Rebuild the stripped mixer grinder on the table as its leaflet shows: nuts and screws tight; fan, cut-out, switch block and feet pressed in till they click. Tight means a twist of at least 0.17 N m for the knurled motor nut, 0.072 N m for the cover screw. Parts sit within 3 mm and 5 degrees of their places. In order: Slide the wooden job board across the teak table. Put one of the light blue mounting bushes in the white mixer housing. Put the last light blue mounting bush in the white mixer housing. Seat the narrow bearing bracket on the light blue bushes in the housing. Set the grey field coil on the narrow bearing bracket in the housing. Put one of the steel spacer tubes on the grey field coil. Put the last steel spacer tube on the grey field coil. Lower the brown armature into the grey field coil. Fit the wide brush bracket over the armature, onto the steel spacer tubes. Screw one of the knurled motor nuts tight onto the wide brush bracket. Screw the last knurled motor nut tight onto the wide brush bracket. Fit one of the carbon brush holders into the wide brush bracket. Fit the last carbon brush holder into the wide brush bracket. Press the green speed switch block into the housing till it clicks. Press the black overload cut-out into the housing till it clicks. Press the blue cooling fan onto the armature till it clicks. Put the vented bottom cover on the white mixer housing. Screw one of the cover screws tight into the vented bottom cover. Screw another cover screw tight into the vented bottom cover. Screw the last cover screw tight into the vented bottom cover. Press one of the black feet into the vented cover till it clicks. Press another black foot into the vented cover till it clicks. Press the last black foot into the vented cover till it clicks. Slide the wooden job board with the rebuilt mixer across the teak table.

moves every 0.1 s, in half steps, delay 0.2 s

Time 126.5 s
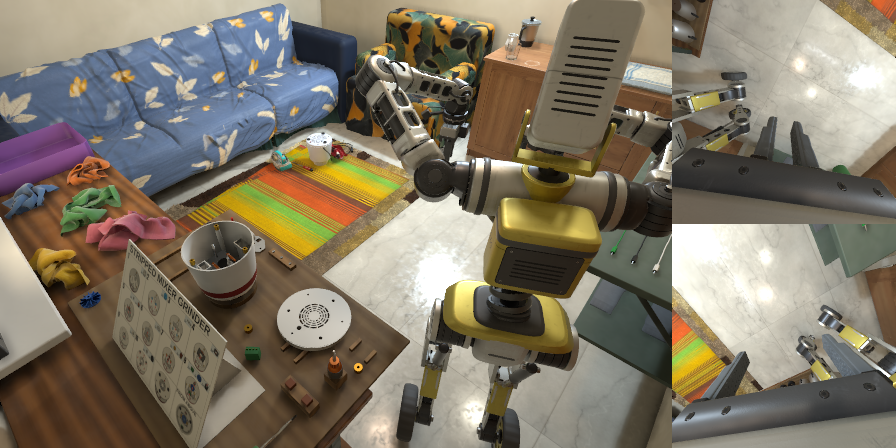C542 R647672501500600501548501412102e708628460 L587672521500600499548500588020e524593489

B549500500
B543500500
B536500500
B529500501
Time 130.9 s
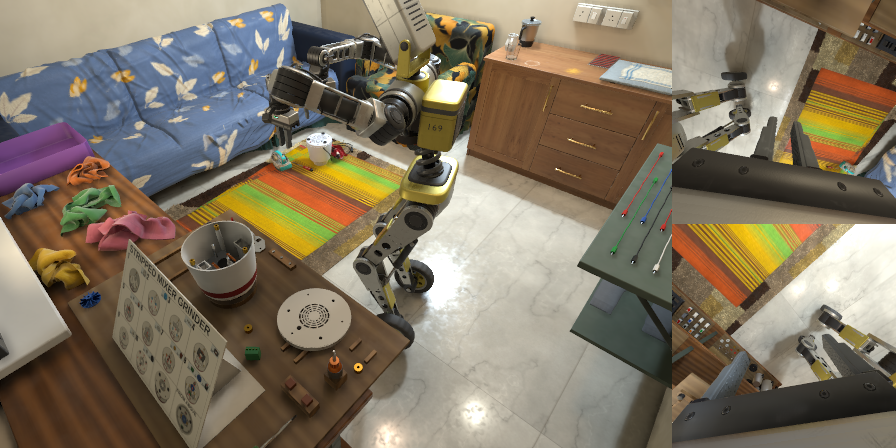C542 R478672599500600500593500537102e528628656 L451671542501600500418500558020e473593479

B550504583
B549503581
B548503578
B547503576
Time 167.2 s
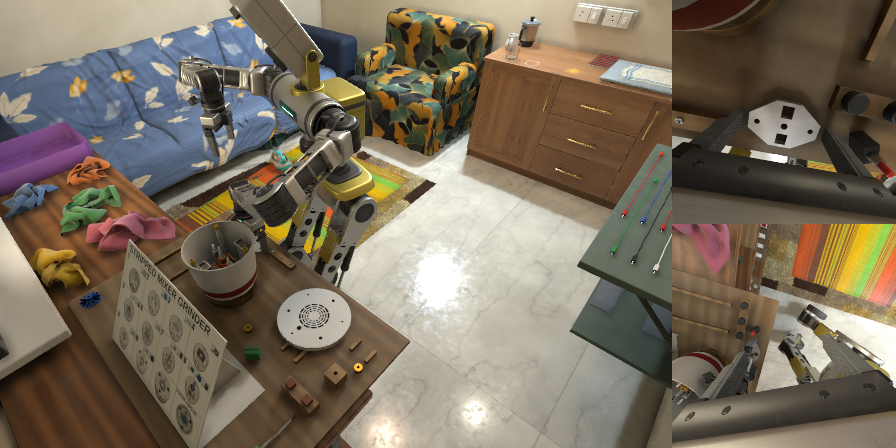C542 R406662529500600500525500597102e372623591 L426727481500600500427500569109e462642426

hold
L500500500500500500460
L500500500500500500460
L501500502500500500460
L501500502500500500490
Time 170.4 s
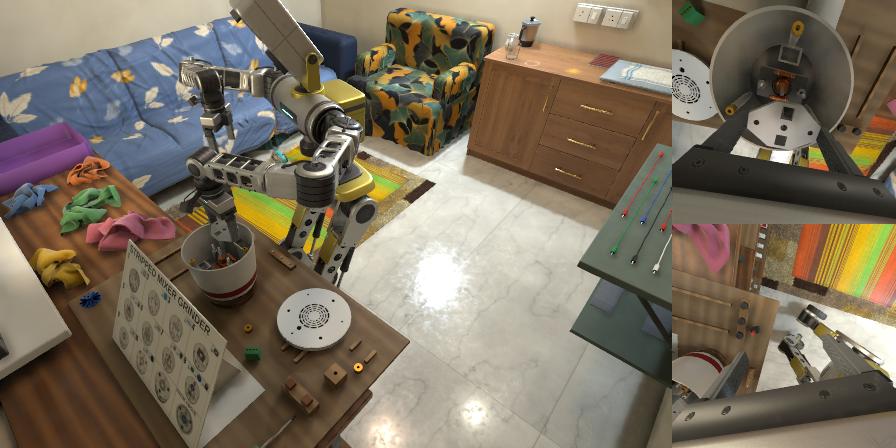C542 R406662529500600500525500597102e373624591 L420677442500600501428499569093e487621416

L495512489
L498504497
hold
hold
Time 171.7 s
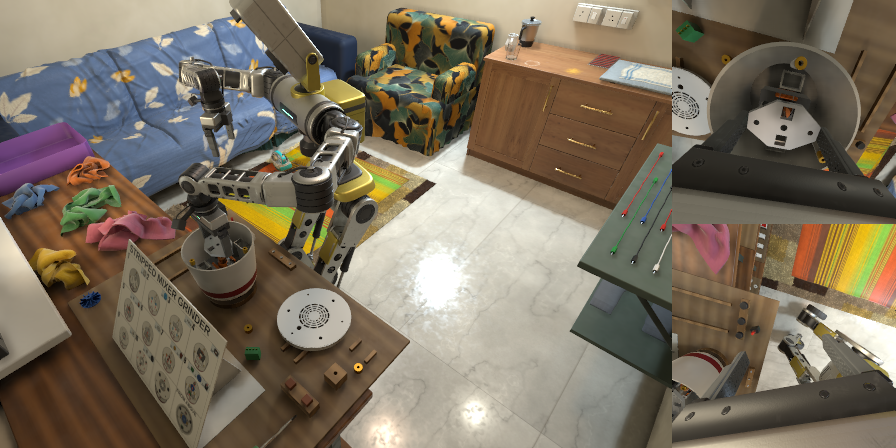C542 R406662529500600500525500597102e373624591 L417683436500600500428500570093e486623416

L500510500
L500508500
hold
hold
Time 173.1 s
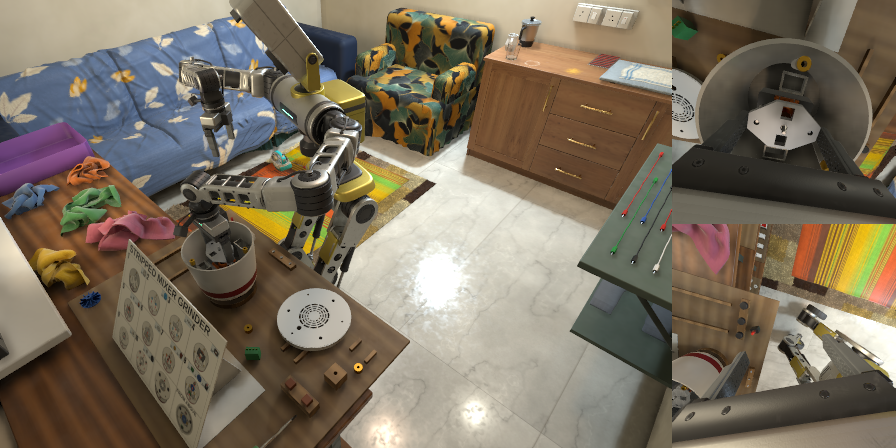C542 R406662529500600500525500597102e373624591 L416688435500600501428500569093e485625416

L501516502
L500518500
L500514500
L500510500
L500508500498500501500
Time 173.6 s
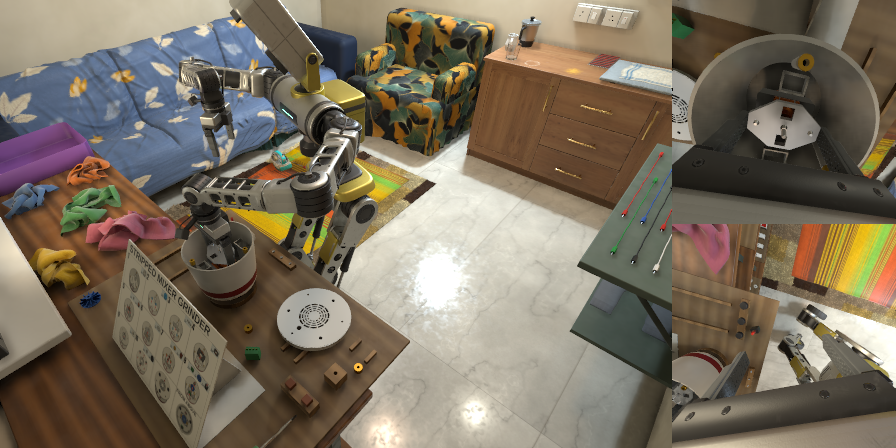C542 R406662529500600500525500597102e373624591 L417691436500600501428500569093e485627416

hold
L500502500500500500510
L500500500500500500507
hold
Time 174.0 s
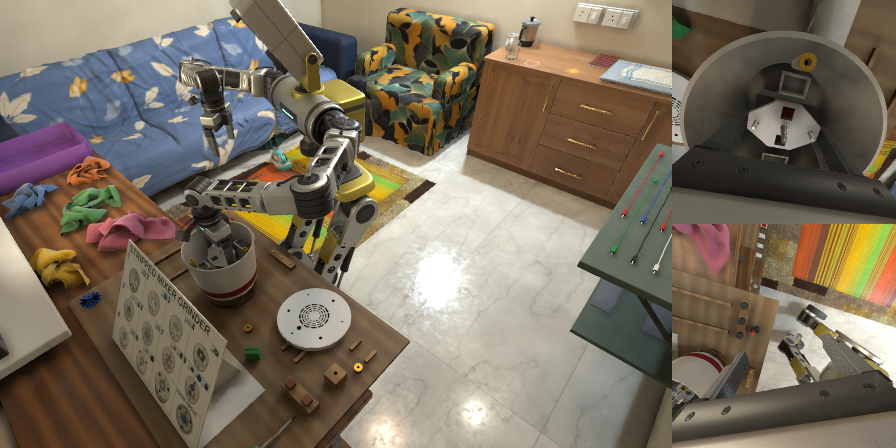C542 R406662529500600500525500597102e373624591 L417692436500600500428500570093e485627416

hold
hold
hold
hold
hold
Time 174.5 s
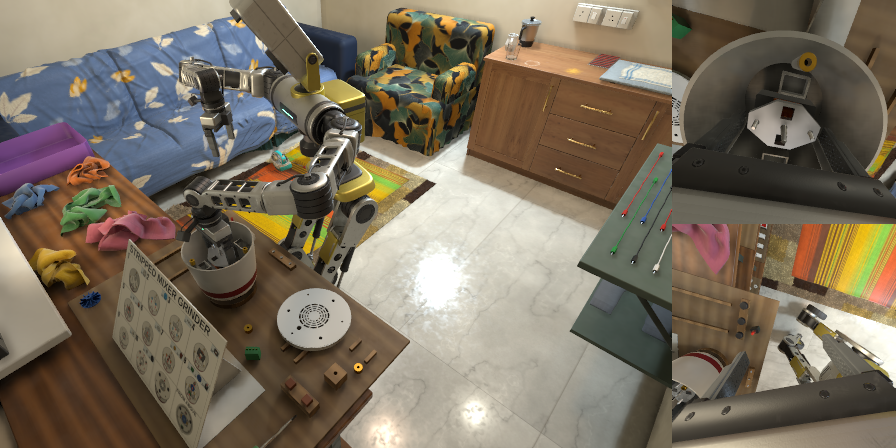C542 R406662529500600500525500597102e373624591 L416692436500600500428500570102e485627416

hold
L500474500
L500446500
L500432500500496500500
L505432497500488500493e507468503
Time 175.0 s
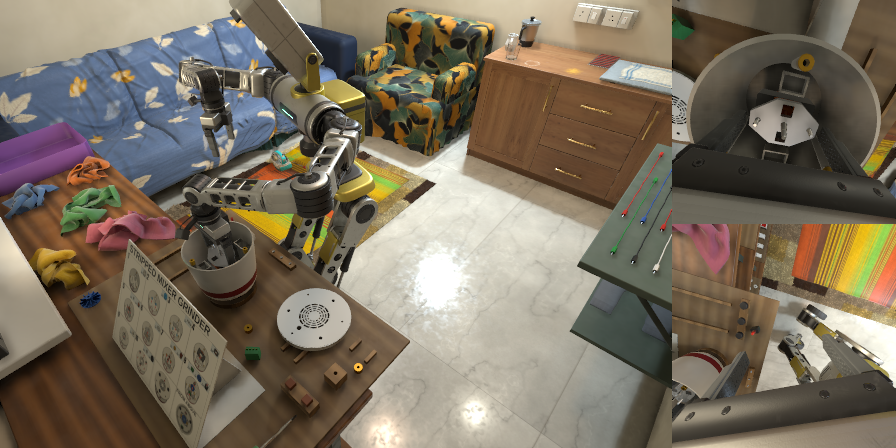C542 R406662529500600500525500597102e373624591 L416689436500600500428500570100e485627416

L527438479500468500500
L553446461500450500494
L575466446502440499500
L585484439502436499493
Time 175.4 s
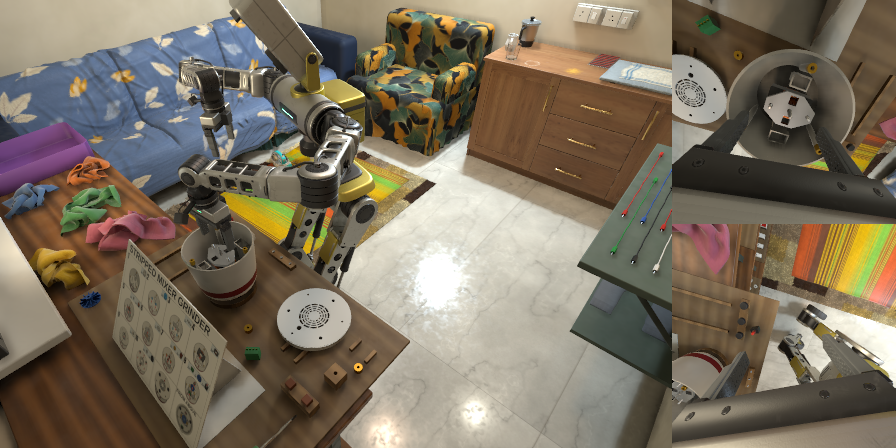C542 R406662529500600500525500597102e373624591 L420675433500600500418500557087e489621416

L588496437500436500500
L587500436500436500494
L587500436499436498500
L587500436499438498493
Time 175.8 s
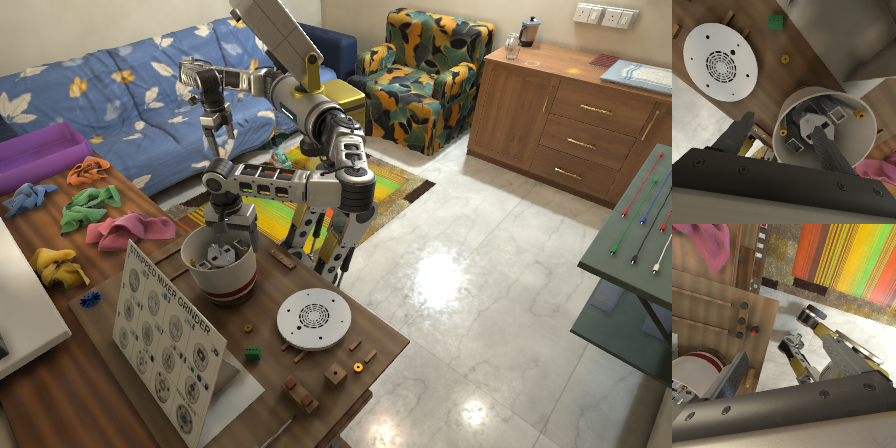C542 R406662529500600500525500597102e373624591 L438671420499600500401499513074e508622414

L587500436499438498500
L588500437500436500494
L588502437500436500500
L586506438502436499494
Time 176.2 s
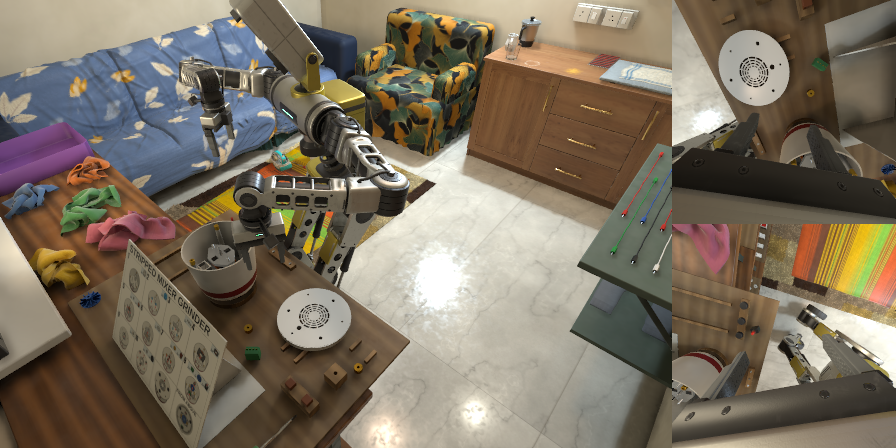C542 R406662529500600500525500597102e373624591 L457672406499600500406499467061e526628417

L583516438499438498500
L582528439499440498496
L579544441499442498500
L573558447500444500500e533520523
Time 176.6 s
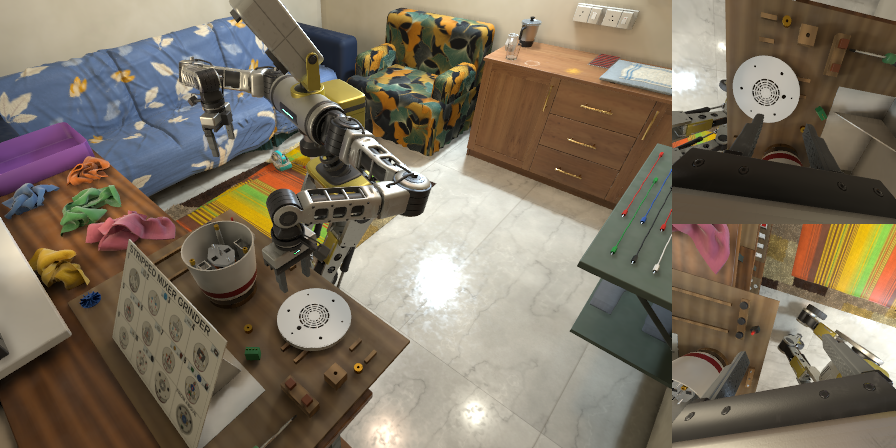C542 R406662529500600500525500597102e373624591 L477675391499600500435500424051e541633423

L565570453500450500500e526518521
L560578456500454500496e520514515
L555582460499456498500
L553586461499458498500
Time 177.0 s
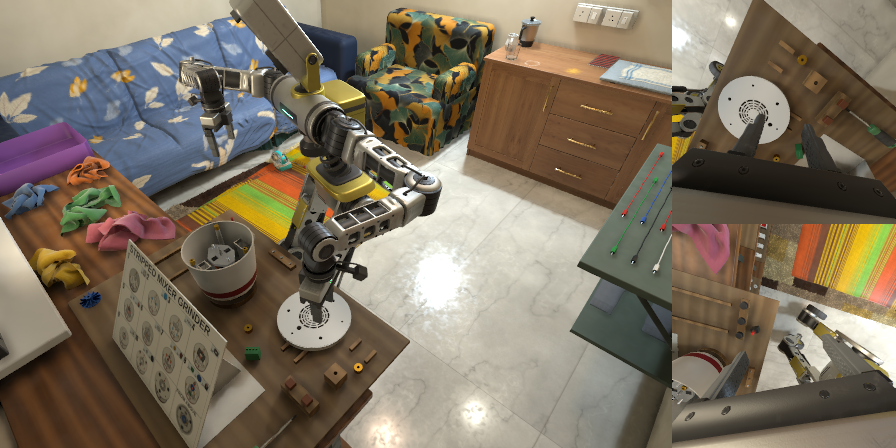C542 R406661529500600500525500597102e373624591 L490687382499600501465500406047e546636427

L553584461498458501500
L552582462498458501497
L545572467500464500500
L533560475499472498500
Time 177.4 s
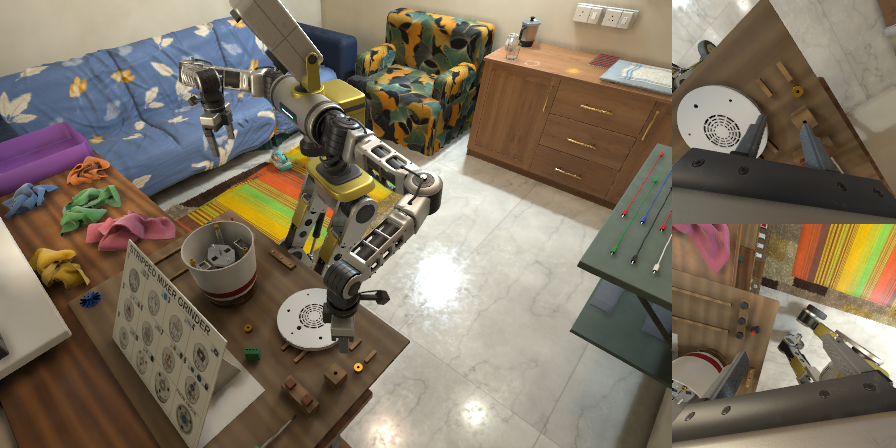C542 R406662529500600500525500597102e373624591 L502705373499600500497500400044e548637428

L521546485497484499500
L510532493498492501500
L503518498
L500506500500500500500
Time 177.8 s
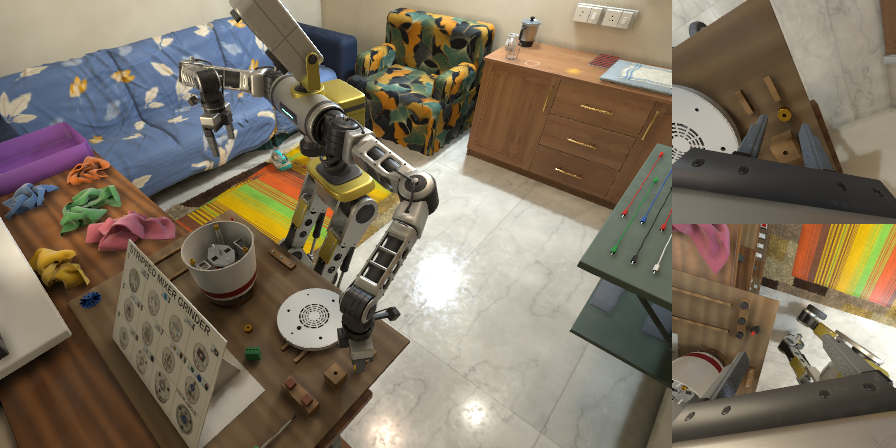C542 R406662529500600500525500597102e373624591 L508717369500600500514500401044e545636426

hold
hold
L497514499
L497528499
L498532501
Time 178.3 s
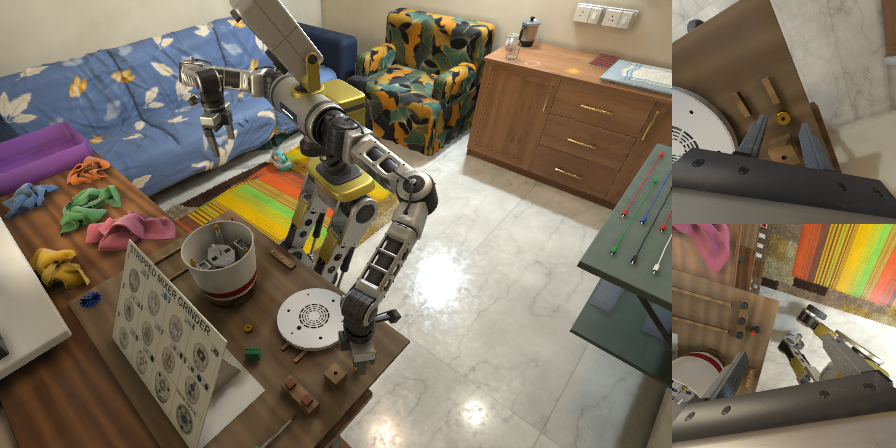C542 R406662529500600500525500597102e373624591 L509719369500600500515500401044e544636425

L501528502
L500522500
L500516500
hold
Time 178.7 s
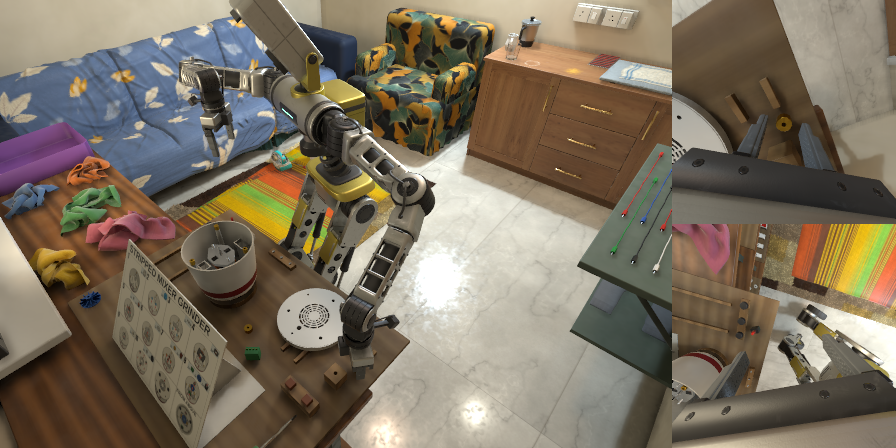C542 R406662529500600500525500597102e373624591 L508725369500600500515500401044e541636423

hold
L500500500
hold
L500500500500500500460
L500500500500500500460
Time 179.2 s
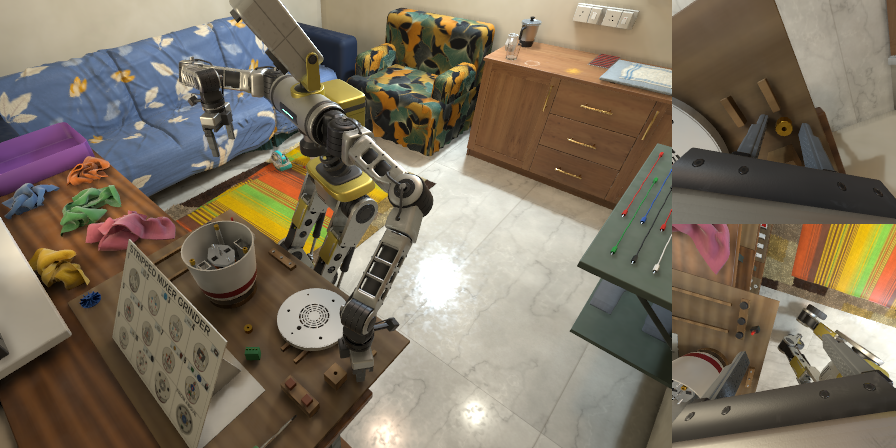C542 R406662529500600500525500597102e373624591 L508727369500600500515500401044e540636423

L500502500499500498460
L500502500499500498479
hold
hold
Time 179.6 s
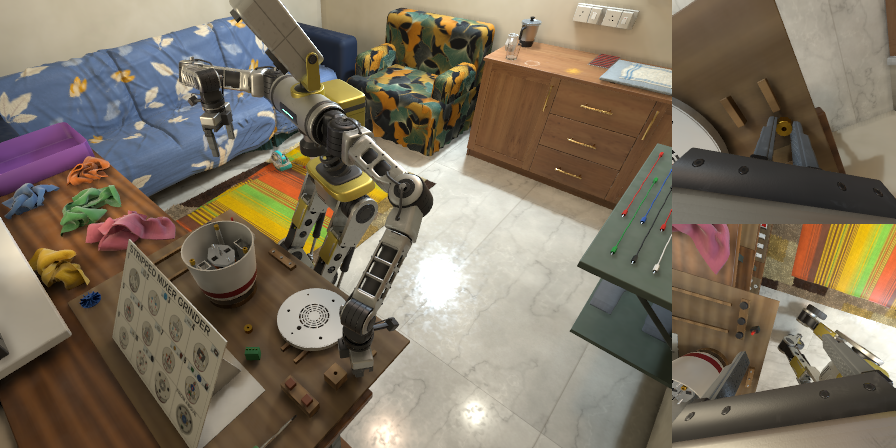C542 R406662529500600500525500597102e373624591 L508727369500600499515499401020e540636423

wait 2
L502490499
L498476501
L487458509500490500500
L475442517500478500500
L465426527501468502500
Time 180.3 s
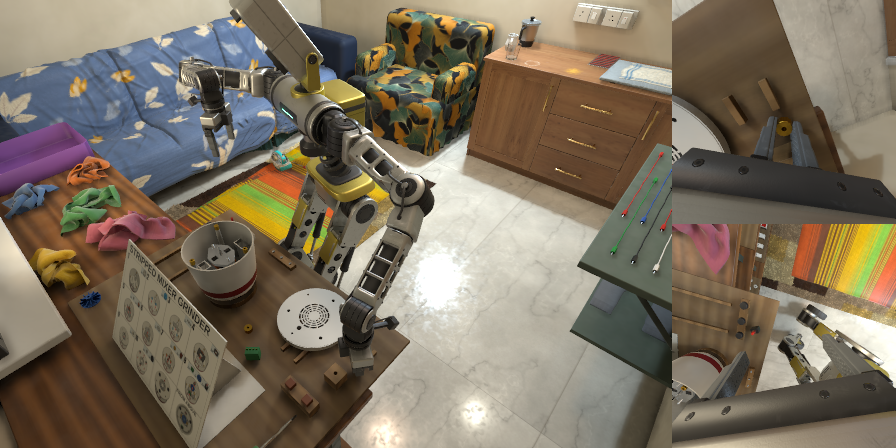C542 R406662529500600500525500597102e373624591 L508725369500600499515499401020e541636424

L458414531503462501500
L455408533502460499500
L452406533502460499500
L452406533500460500500
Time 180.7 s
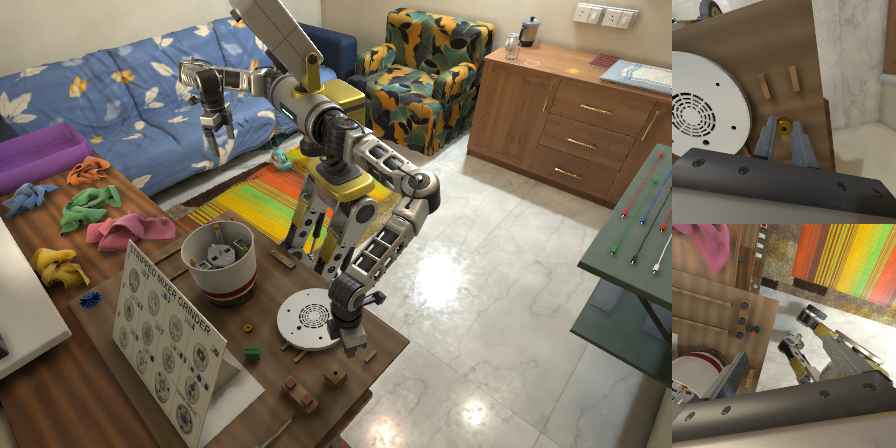C542 R406662529500600500525500597102e373624591 L501709374500600500536500407020e547636427

L451408534500458500500
L447414536502454499500
L441420541503452501500
L432434549501446502500
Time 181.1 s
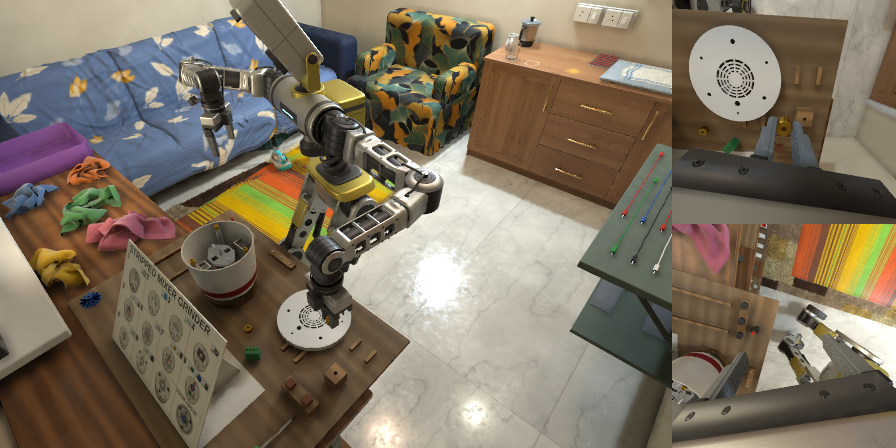C542 R406662529500600500525500597102e373624591 L491689381500600499562499421020e547635427

L424448555500440500500
L417466559502434499500
L413480560500432500500
L412492563500432500500
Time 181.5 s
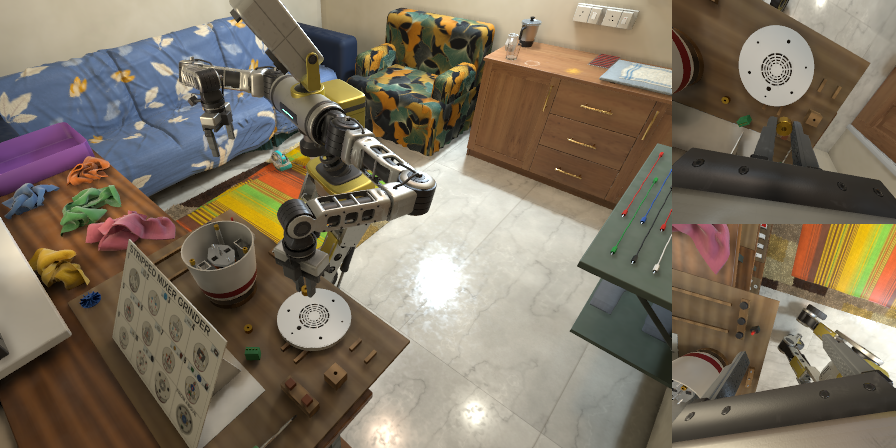C542 R406662529500600500525500597102e373624591 L477675391500600500587500451020e540633423

L412500563501432502500
L412506563501432502500
L412508563501432502500e424478482
L410512564500432500500e421478484
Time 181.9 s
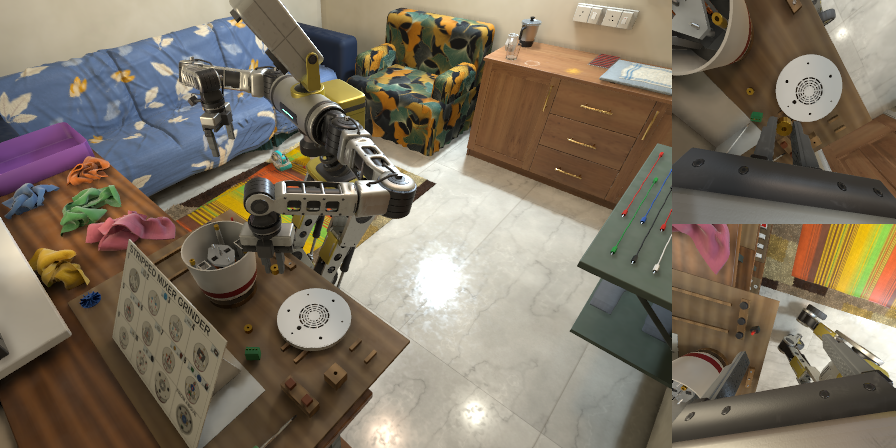C542 R406662529500600500525500597102e373624591 L458672404501600500600499499020e528630417

L412512563500432500500
L412518563501432502500
L414522559501434502500
L429526549501446502500
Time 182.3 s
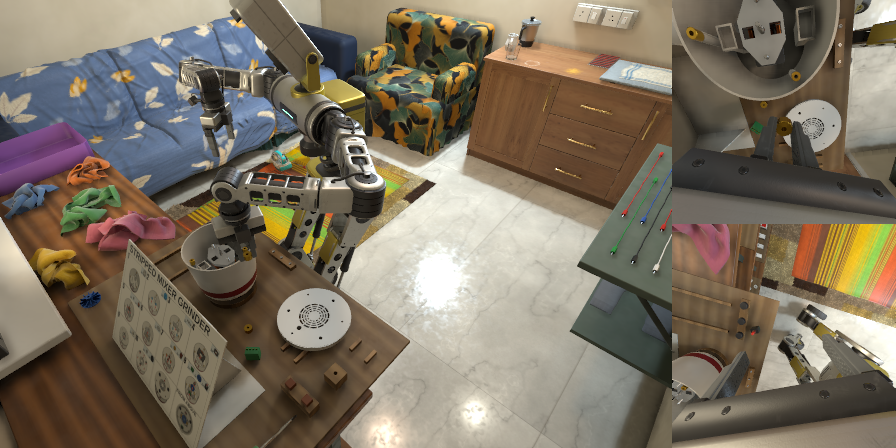C542 R406661529500600500525500597102e373623591 L439675418501600500588499547020e511626414

L450532537500460500500
L475534517498478501500
L492530506
L500518500
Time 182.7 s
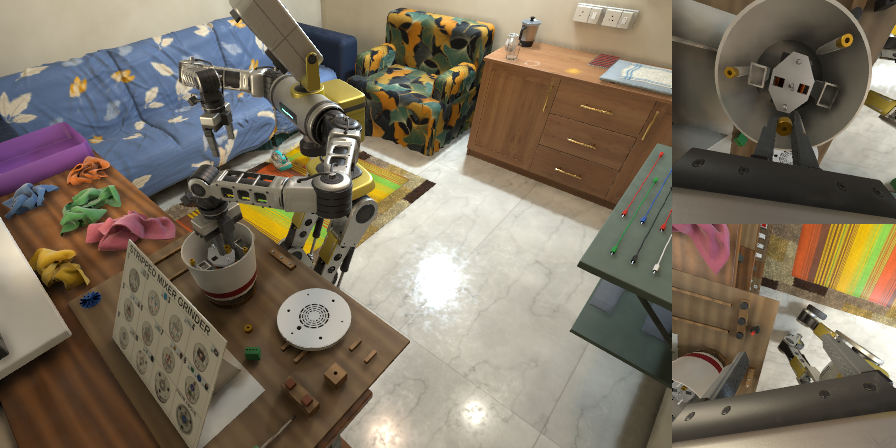C542 R406662529500600500525500597102e373624591 L424681429501600500562499579020e494627414

hold
hold
hold
L500502500502500499500
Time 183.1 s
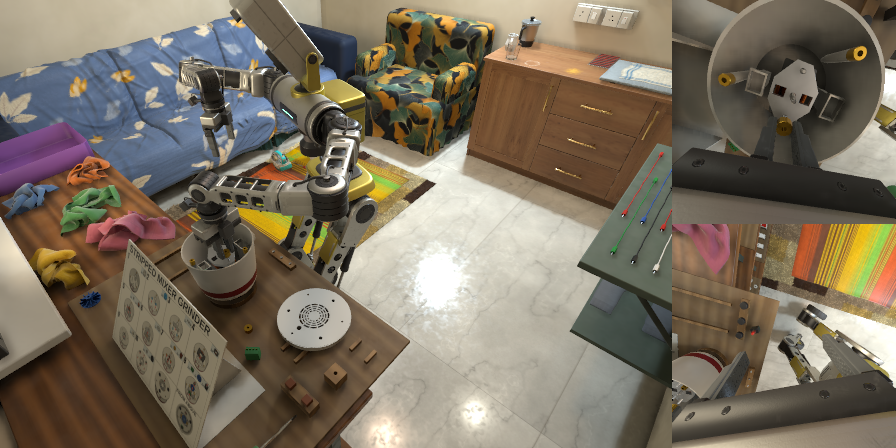C542 R406662529500600500525500597102e373624591 L423684429500600500561500579020e494628414

L500504500
L500508500502500499500
L500510500
L500510500
L500508500
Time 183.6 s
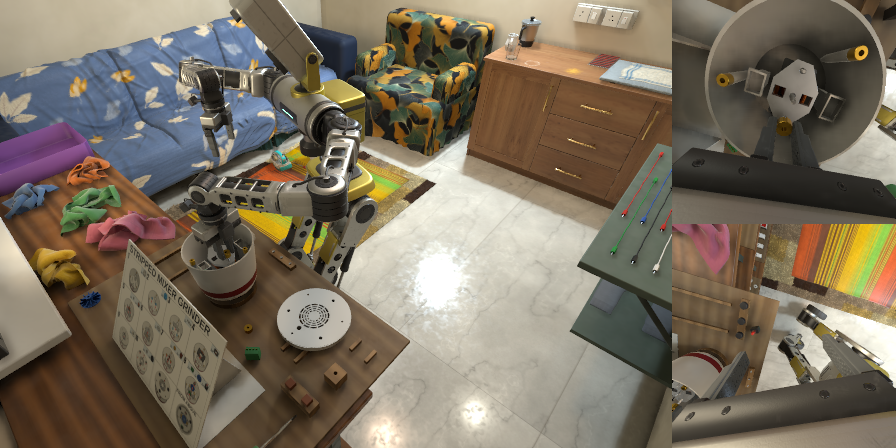C542 R406662529500600500525500597102e373624591 L423685429500600501561499579020e494628414

L500508500
L500510500
L500510500
L500510500
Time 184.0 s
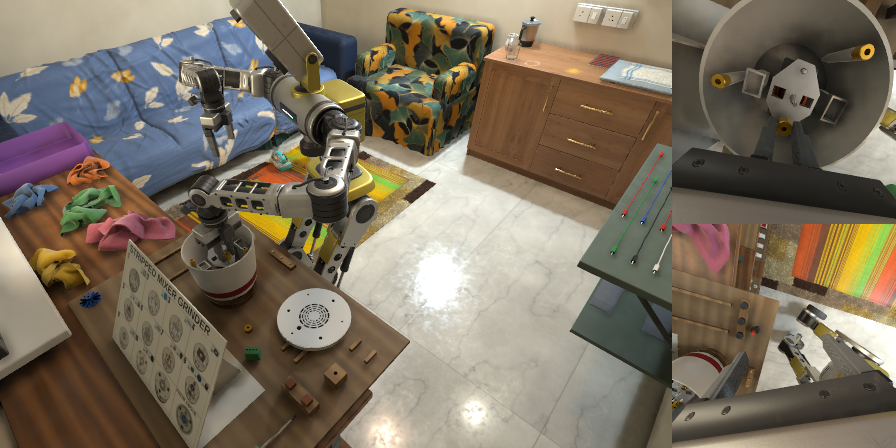C542 R406662529500600500525500597102e373624591 L423687429501600501561499579020e493629414

L500506500
L500502500
hold
hold
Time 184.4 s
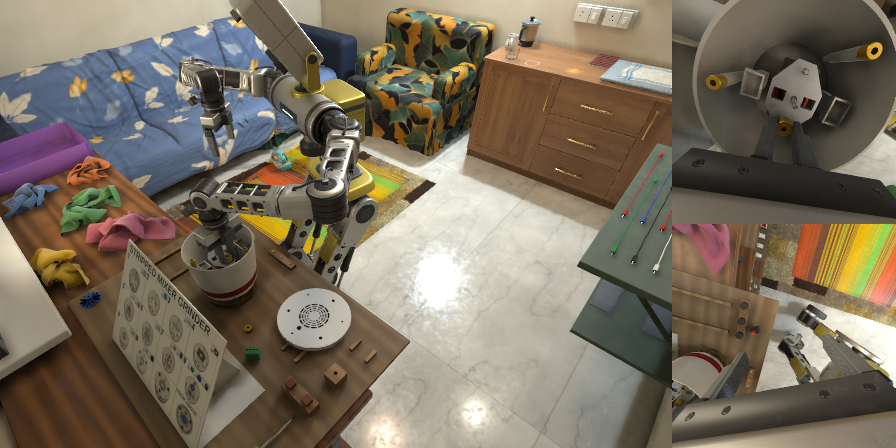C542 R406662529500600500525500597102e373624591 L423689429500600501561499579020e493629414

L500502500500532500500
L500502500500568500500
L500502500500594500500e500498500
L500502500500608500500
L500502500500614500500
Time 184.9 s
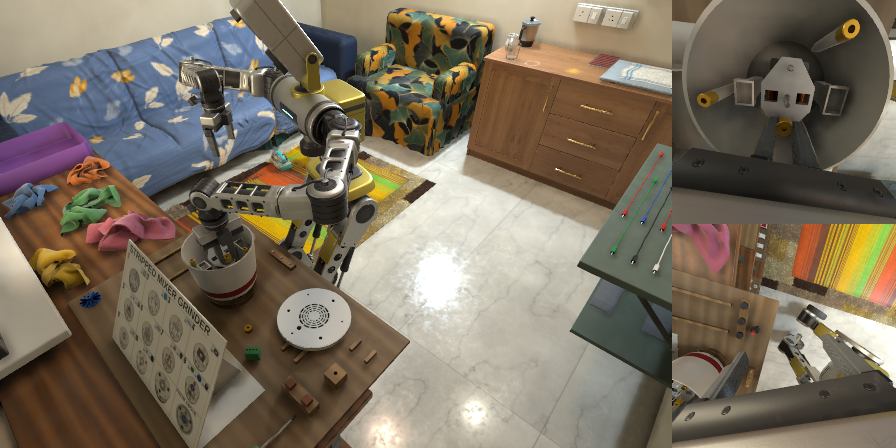C542 R406662529500600500525500597102e373624591 L423689429501600501583499556020e493630414

L500502500500614500500
L500502500500614500500e500498500
L500502500500614500500
L500502500500614500500
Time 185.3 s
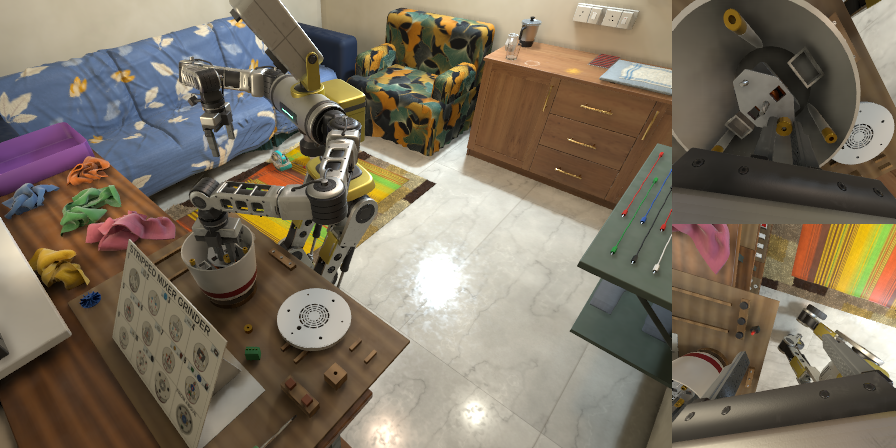C542 R406662529500600500525500597102e373623591 L423689429501600500597499477020e493630414

L500502500500616500500
L500502500500616500500
L500502500499614498500e498494501
L500502500500614500500
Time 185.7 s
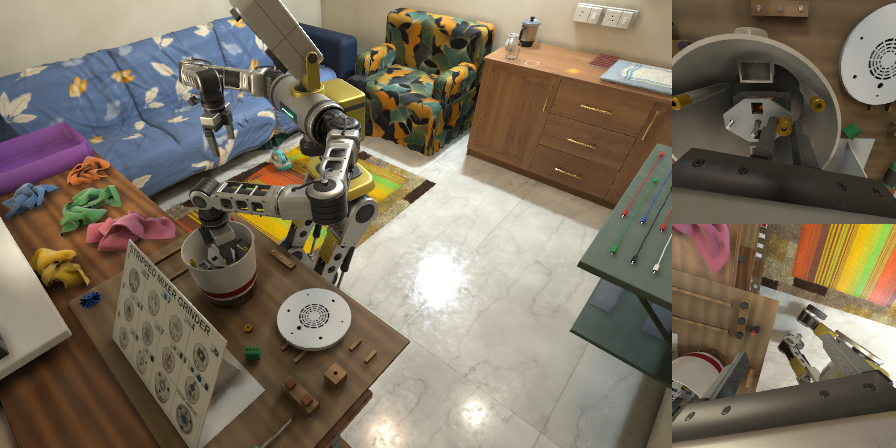C542 R406662529500600500525500597102e373623591 L423689429501600499547499412020e493630414

L500502500500614500500
L500502500500614500500
L500502500500616500500
L500502500500616500500
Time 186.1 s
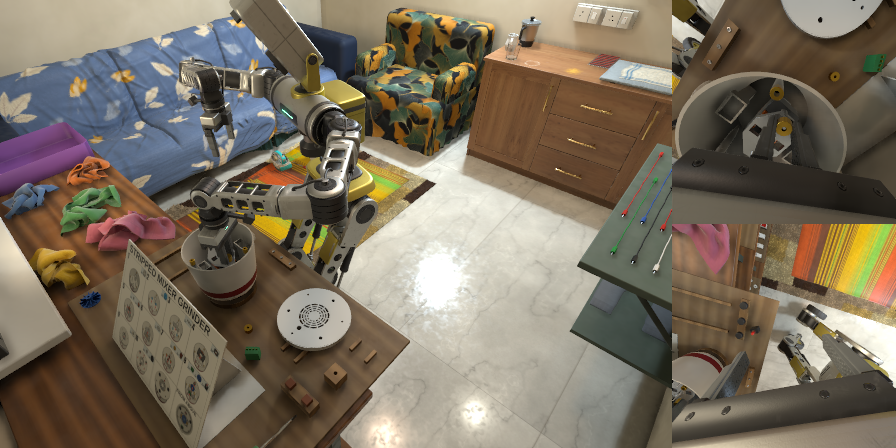C542 R406661529500600500525500597102e373624591 L423689429500600499466499406020e493630414

L500502500500614500500e504494499
L500502500500614500500
L500502500500614500500
L500502500500614500500
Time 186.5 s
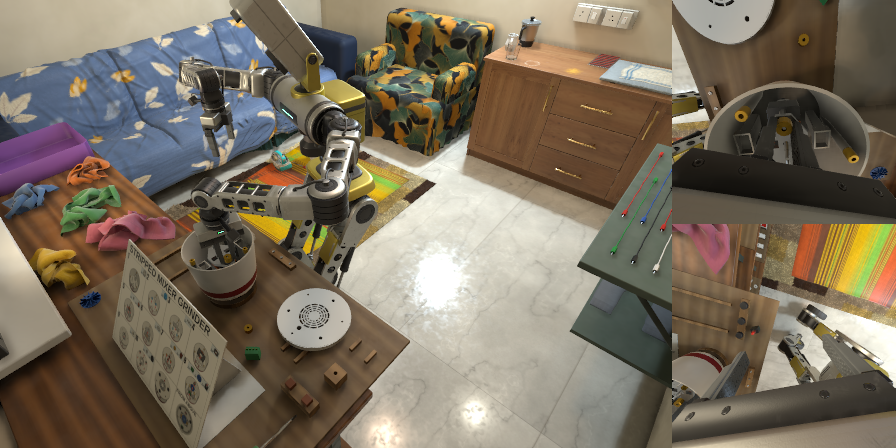C542 R406661529500600500525500597102e373624591 L423689429499600499407499463020e494630414

L500502500500616500500
L500502500500616500500
L500502500500614500500e504498499
L500502500500614500500
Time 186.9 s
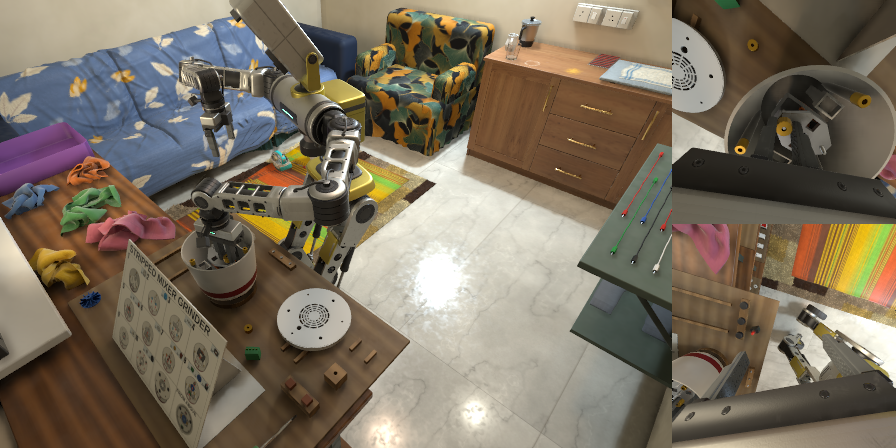C542 R406662529500600500525500597102e373624591 L423689429499600500411499546020e494630414

L500502500500612500500
L500502500500594500500
L500502500500570500500
L500502500500540500500
